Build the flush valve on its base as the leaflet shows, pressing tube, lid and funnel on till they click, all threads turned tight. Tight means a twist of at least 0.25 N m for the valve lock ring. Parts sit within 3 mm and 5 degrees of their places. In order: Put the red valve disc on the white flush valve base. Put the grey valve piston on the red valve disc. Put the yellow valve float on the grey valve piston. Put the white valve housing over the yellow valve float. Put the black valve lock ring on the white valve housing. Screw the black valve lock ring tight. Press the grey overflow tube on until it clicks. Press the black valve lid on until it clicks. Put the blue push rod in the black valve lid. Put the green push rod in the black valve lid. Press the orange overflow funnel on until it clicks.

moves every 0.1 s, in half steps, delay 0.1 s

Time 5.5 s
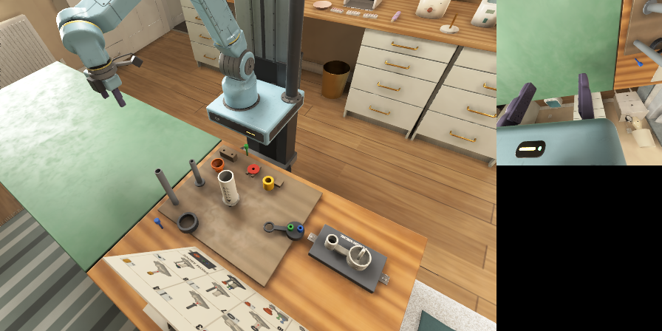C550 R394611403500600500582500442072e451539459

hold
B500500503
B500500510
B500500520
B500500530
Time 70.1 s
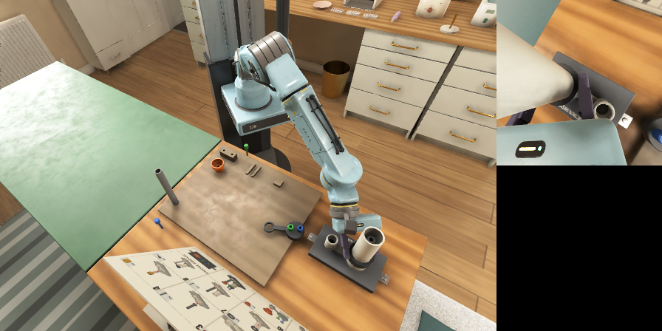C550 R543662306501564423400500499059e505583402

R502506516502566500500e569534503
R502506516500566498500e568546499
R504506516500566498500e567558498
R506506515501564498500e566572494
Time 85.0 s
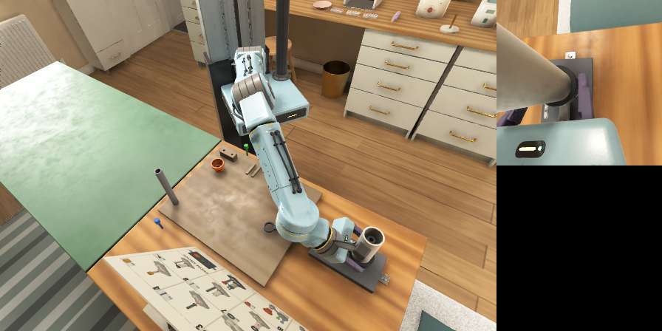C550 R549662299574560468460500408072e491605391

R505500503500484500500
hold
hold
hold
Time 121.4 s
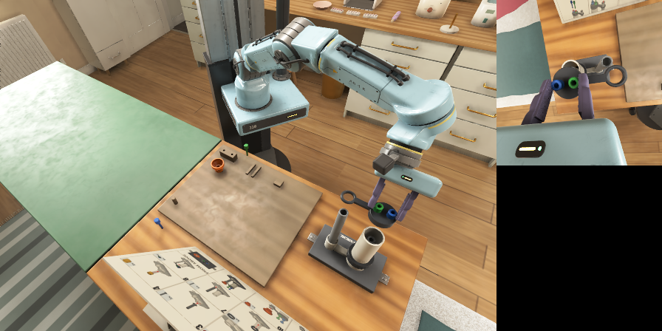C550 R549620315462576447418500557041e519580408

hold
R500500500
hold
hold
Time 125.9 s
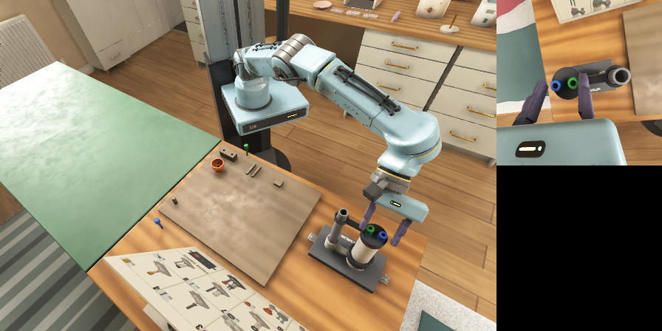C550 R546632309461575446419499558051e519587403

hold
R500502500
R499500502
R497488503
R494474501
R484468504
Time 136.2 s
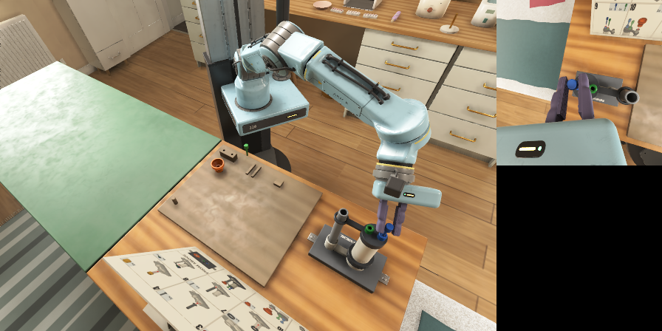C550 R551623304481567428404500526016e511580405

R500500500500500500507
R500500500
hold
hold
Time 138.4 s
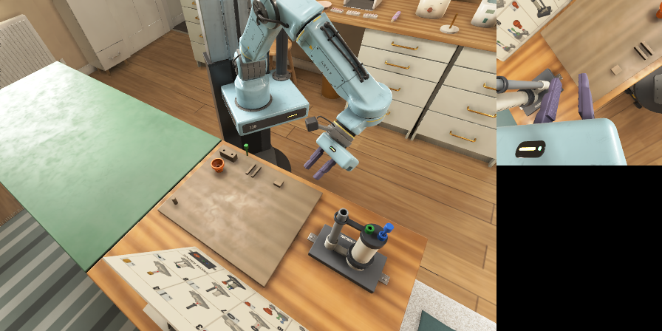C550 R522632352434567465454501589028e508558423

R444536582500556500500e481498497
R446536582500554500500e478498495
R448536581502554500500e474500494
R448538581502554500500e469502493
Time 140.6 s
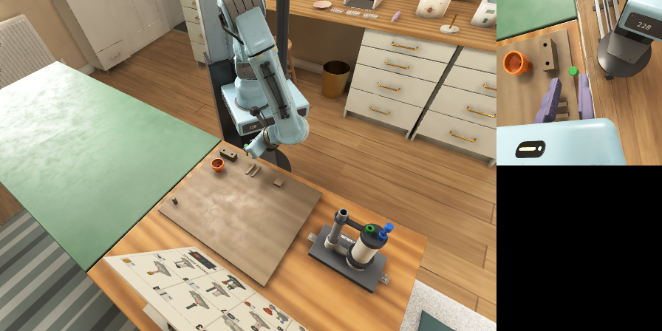C550 R484661406440567543558500581028e486559419

R482518511
hold
R498502500
hold
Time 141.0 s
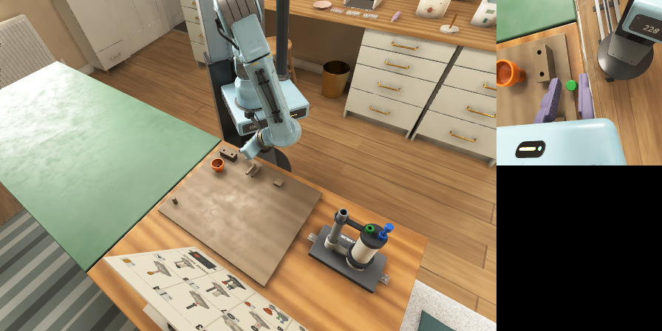C550 R480666409440567543558500581028e485560418

R500500500500500500472
hold
hold
hold
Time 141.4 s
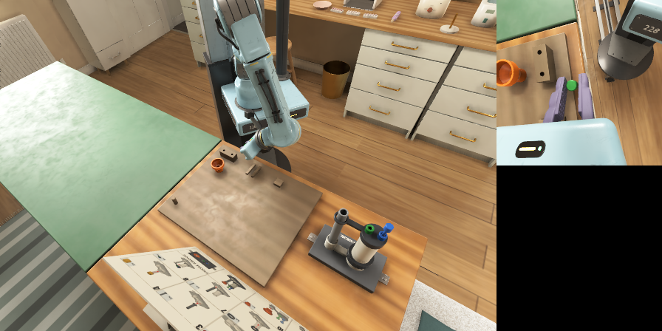C550 R480666409440567543558500581014e485560418

hold
hold
hold
hold
R500486500
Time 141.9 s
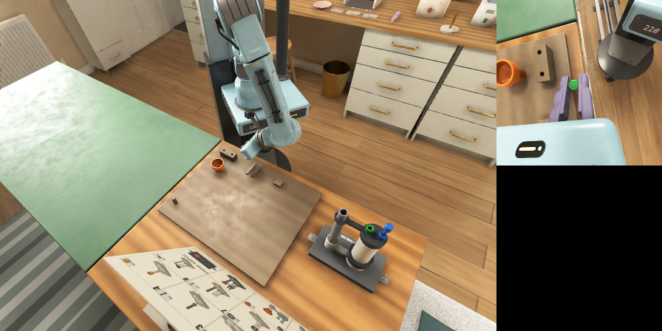C550 R480666409440567543558500581013e485560418

R501472496500498500500
R508456483500486500500
R516448467500472502500
R519454460501458504500
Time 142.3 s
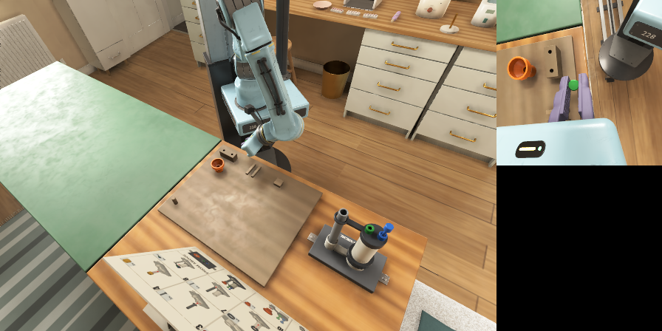C550 R481658406437567539552500585013e486557422

R518464458501450504500e522482523
R517472461500446502500
R516476465500446502500
R518476465501446504500
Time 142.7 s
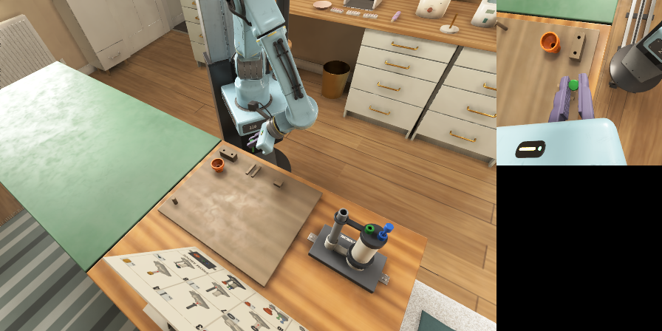C550 R485651397425565513517500599013e491552427

R519478462499446504500
R521478460499446502500
R523476459499444502500
R524474457499444502500
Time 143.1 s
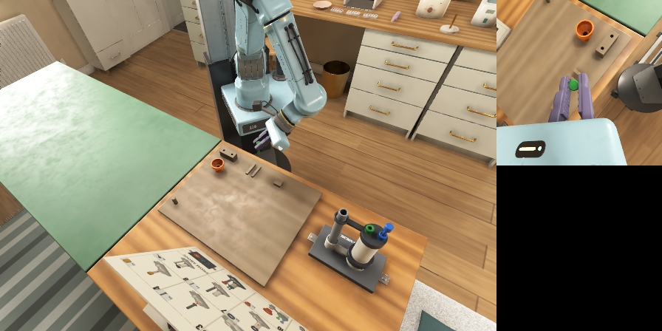C550 R490646388425563481475500597013e495548433

R526476456499446502500
R528476454499446502500
R530474453499446502500e484484527
R531474453498446500500e480484526
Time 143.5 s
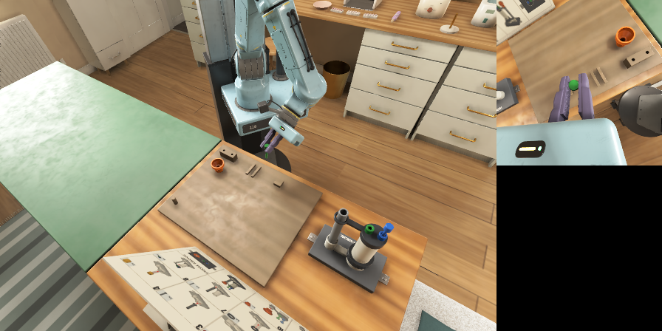C550 R495641380436562455442500581013e495544440

R532474449498446500500
R534472448498446500500
R536472448498446500500
R540472445498444500500
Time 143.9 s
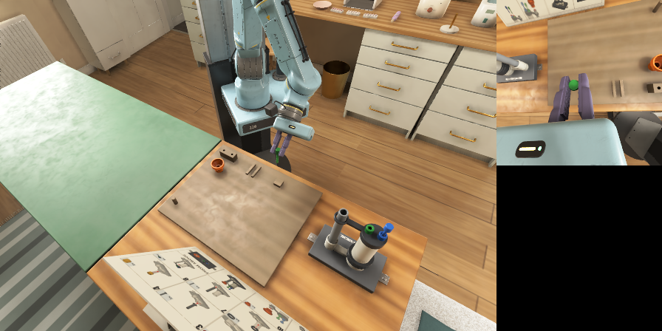C550 R504634367463561430412499547013e491541445

R543470442498444499500
R545468439500446498500
R544468437500446498500
R546470435501446498500
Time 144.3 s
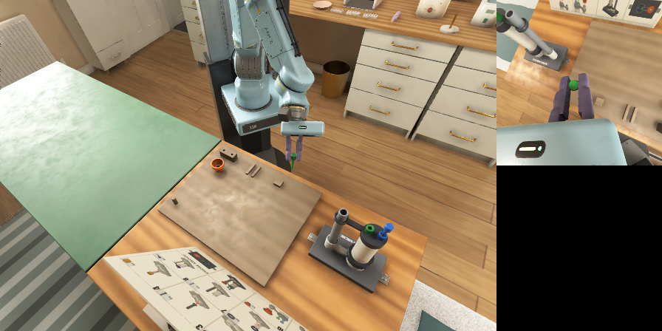C550 R513627355494560420400499507013e487540447

R549468432502446500500
R553468431502446500500
R552468429502448500500
R553468425504450499500
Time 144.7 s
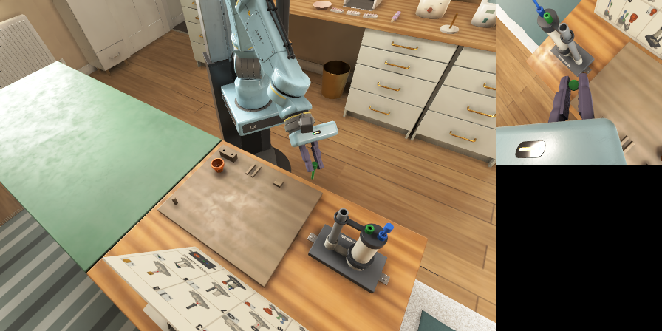C550 R525621340527561426406499466013e483543442

R557468424504450501500
R556472426504454501500
R550476428504458501500
R547482431503462503500
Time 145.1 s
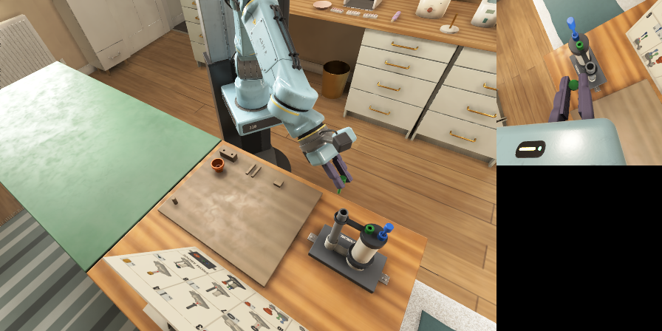C550 R535615326548564440422500438013e490550430

R544490435501470504500e514566426
R543494440502476501500
R534504448502484501500
R526520463500492500500
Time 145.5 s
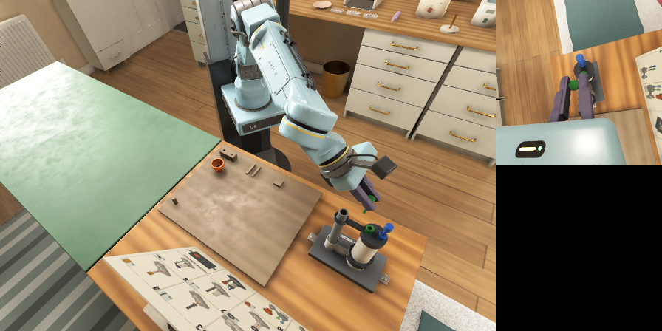C550 R546613310560567456440500420013e494565413

R516522480498496499500
R504516491
R501510498500500500500
hold
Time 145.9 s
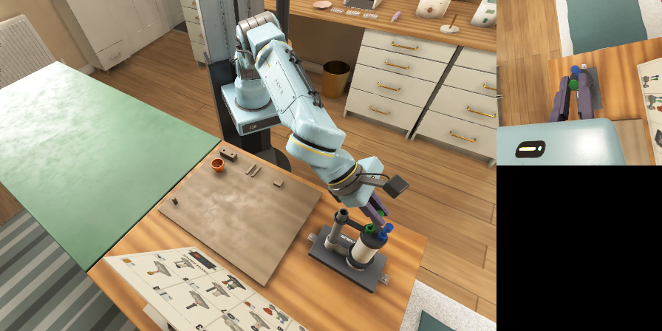C550 R549617306561567457442500418013e496573407

R500500500
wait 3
R499506502
R499514502500500502500
R498520500
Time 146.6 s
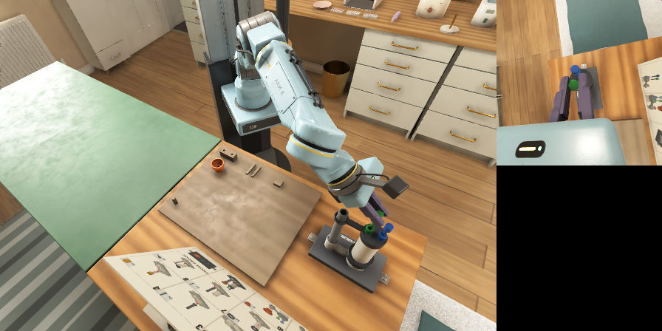C550 R549617306561567457442500418013e496573407

R500522500
R500520500
R498520499
hold
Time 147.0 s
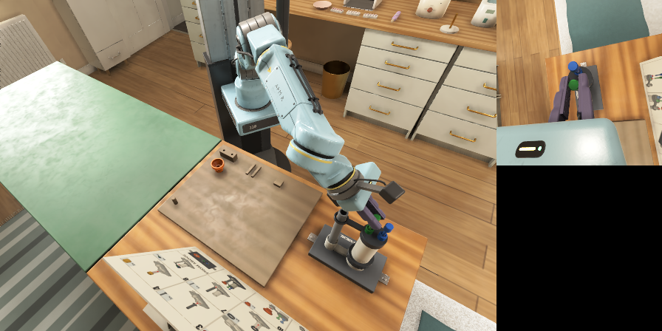C550 R549622307560567457442500418013e496574406

hold
hold
hold
R500500498498500500510
R500500498498500500503
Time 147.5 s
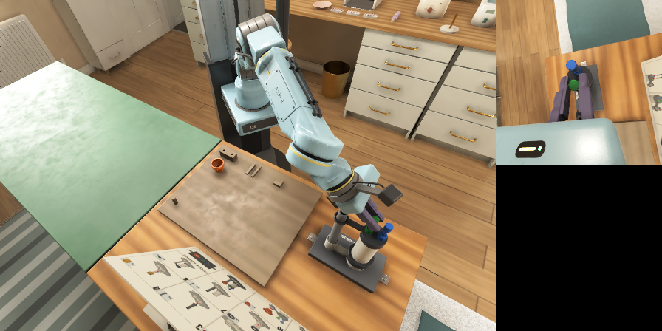C550 R549623307561567457442500418013e496574406

hold
hold
R500500500500500500507
hold
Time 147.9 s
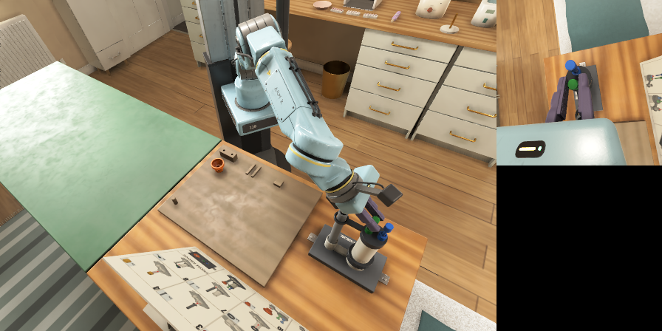C550 R549623306560567457442499418016e496574406

hold
hold
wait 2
R491492504
R480482509
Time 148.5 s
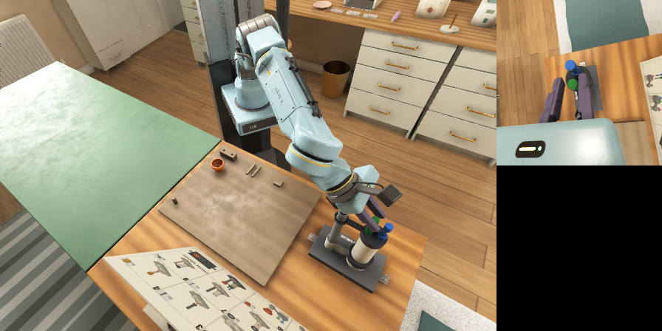C550 R548623306560567457442499418023e496574406

R462472522500498502500
R449470535503496503535
R432476548506490509500
R418490558510482516500e452466531
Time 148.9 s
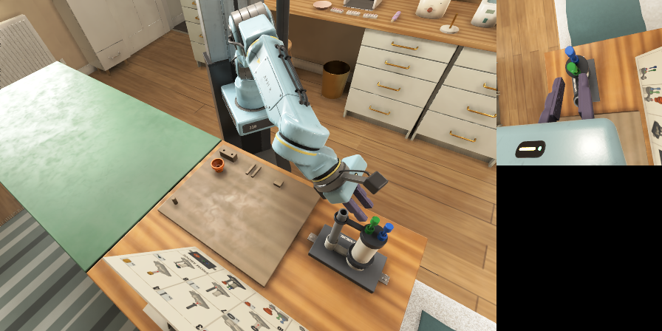C550 R541618311560568458443499418025e491568411

R412504561511476520500
R410512562512472522500
R412518561511470520500
R412522559509472518500
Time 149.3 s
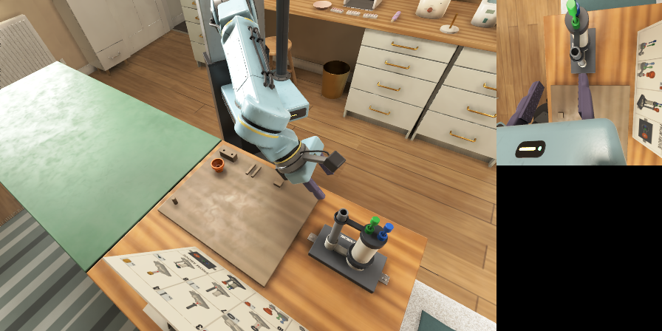C550 R522618324556578473458499409058e482561417

R414526559506472517500
R416530558505472513500
R416534558504472507500
R418536558501472504500
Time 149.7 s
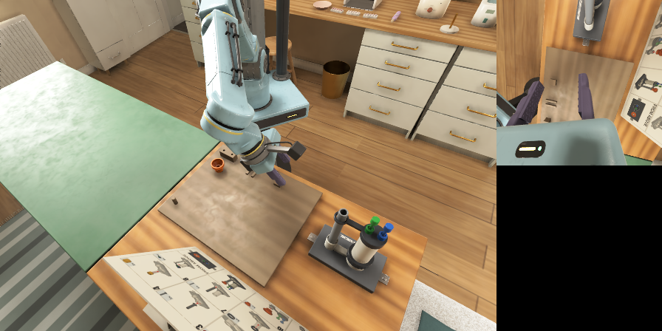C550 R503623337550586488478499402058e474557422

R420538557500472500500e448498515
R421540555501472496500e441506513
R421544555501472489500
R427544555502472485500
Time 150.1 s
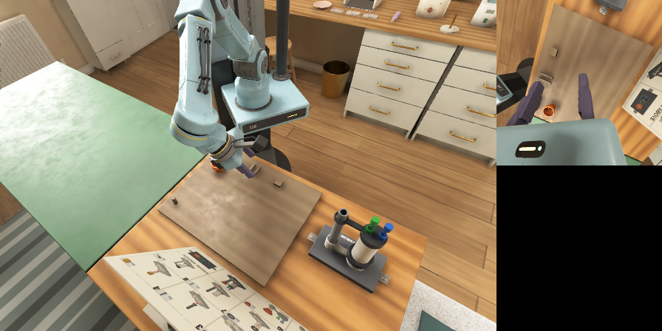C550 R485631350552585499499499400058e463557426

R428548557504472483500
R430550557505472480500
R432552556506472476500
R435556553508472473500
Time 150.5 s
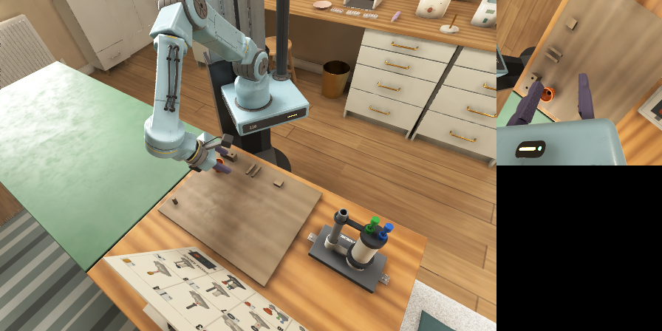C550 R469641362562578513521500402058e449562427

R439560552508474475500
R447558550507480480500
R463550542507488488500
R479538530505494495500e471526501
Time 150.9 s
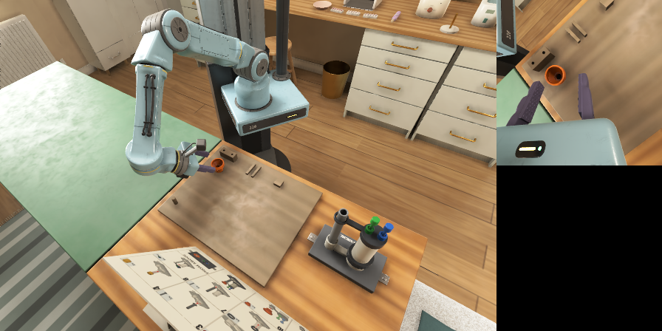C550 R456654374571564529538499408058e435574425

R494524516e484512502
R500514508
hold
hold
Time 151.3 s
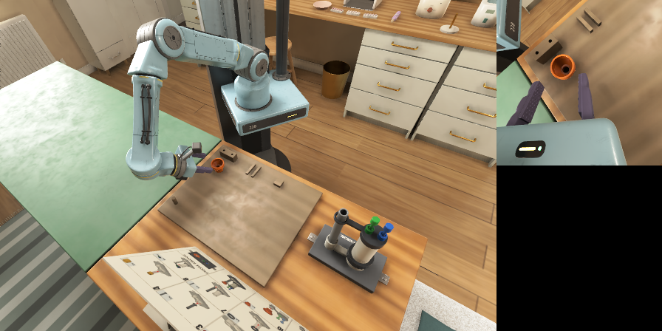C550 R453660378572561532541500409058e431577425

R500500500
hold
hold
R508506506
R516514515
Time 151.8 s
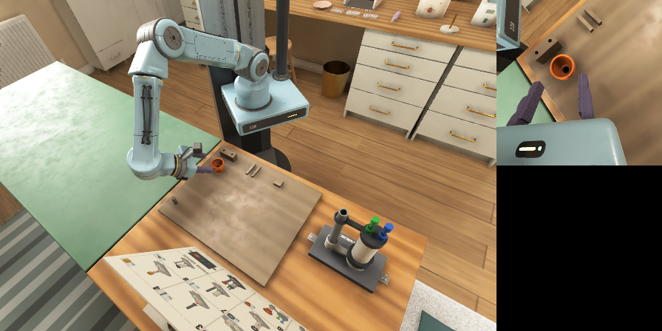C550 R453660379572562532541500409058e431577425

R526522520
R532528521
R527526518
R518518514
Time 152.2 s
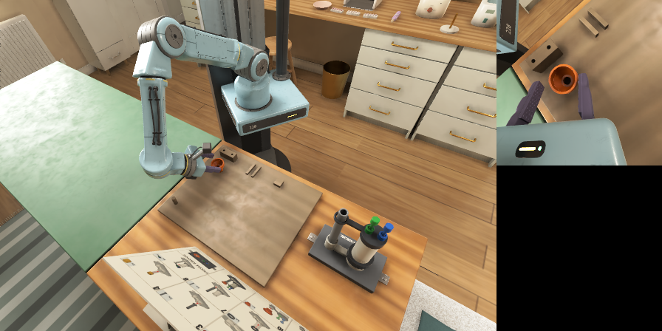C550 R459665383572562532541500409058e432576425

R508508508
hold
hold
R500500500500498500460
R500500500500498500460
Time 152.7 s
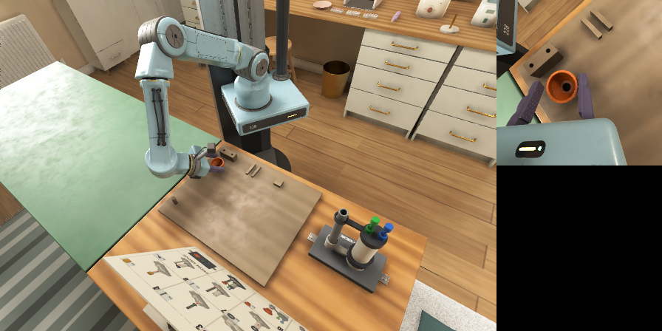C550 R461667384572562532541500409058e432576424

R500500500500500500460
R500500500500500500460
R500500500500500500490
R500500498500500500490
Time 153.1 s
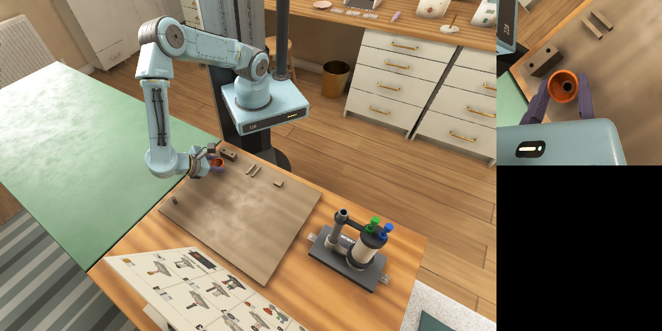C550 R461667384572562533541500409043e433576424

R500500500500500500490
hold
R500500500
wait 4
R500486500
R503468497500502500500
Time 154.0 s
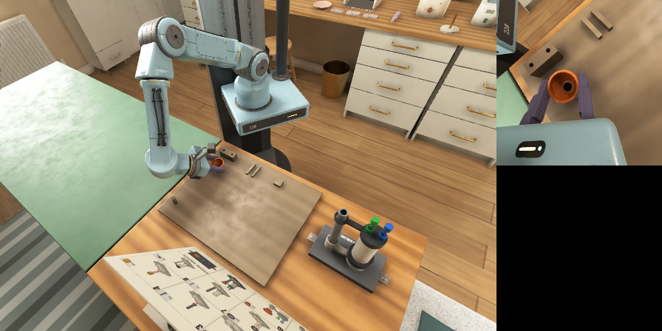C550 R461667384572562533542500409043e433576424

R520450483500506500500
R539438466500512498500
R555436449500524498500
R563438439500534500500
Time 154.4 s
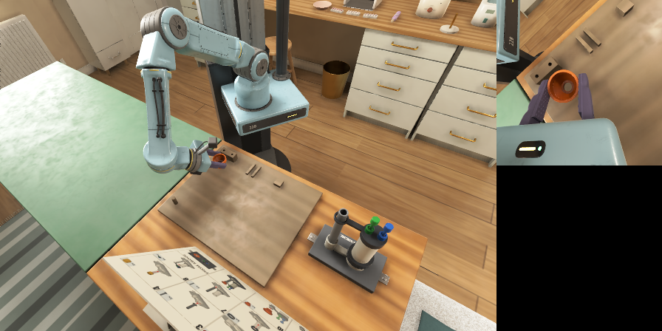C550 R464659382573562530538500408043e436571426

R569442431500538500500
R573446428500538500500
R575450428500540498500e536476503
R573452428498540499500e536478503
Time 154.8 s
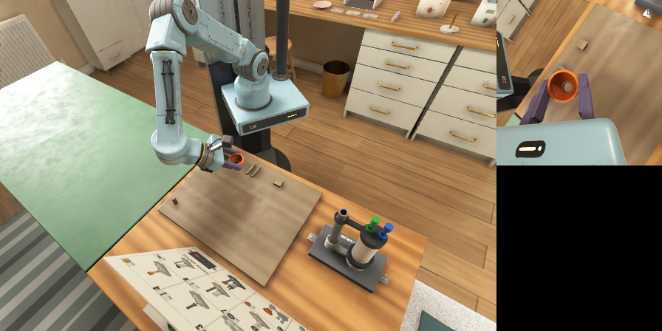C550 R480644366578562509511501401043e445564427

R572454426498540500500e543478499
R574456426500540500500
R574456426500540500500
R572458424500540500500
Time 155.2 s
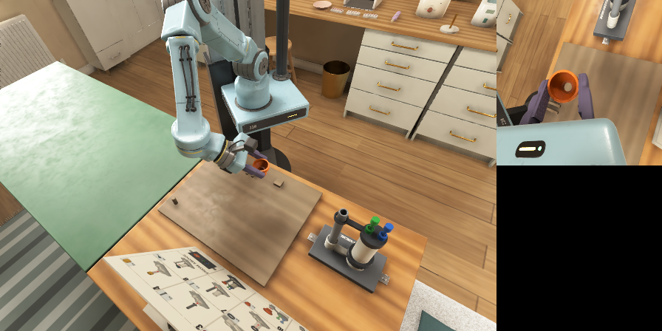C550 R496634350577562485481500402043e454559427

R574460424498540500500
R572462426498540500500
R572462424500540500500
R572464424500538500500
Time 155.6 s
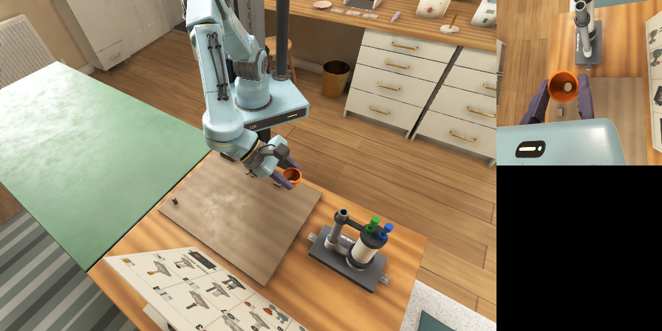C550 R513625333569562463453500412043e468556425

R572468426498536500500
R569474431498530500500
R554486445498520500500
R536500462
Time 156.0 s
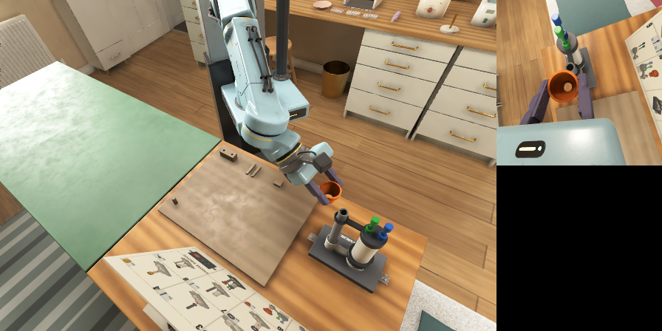C550 R529618317558562447432501427043e484558420

R518508481
R504512493
R498508499
hold
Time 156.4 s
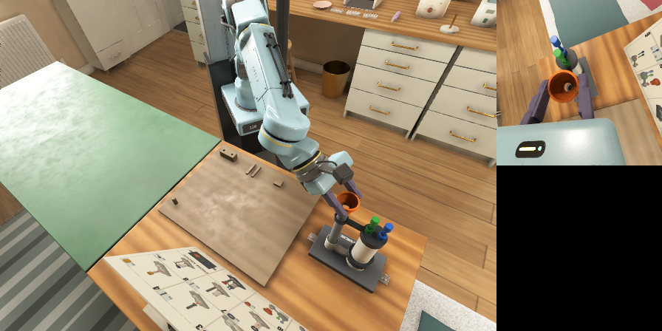C550 R534619312556562444429500429043e489561417

hold
R500500500
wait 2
R502510501
R502520501
